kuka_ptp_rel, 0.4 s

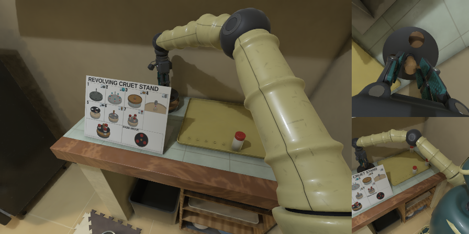R joints 118 4 34 54 -34 -72 -77, 971 -45 147, 0 0 -100, 97 23 -1, 41. Torso joints 596. Base. Camera 136 -11 595, 76 -10 -64, -12 -99 0

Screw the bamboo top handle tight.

PTP_REL {A1 -2.54, A2 3.03, A3 8.24, A4 -0.20, A5 -8.59, A6 -2.60, A7 -43.49}
GRIP(18.3)
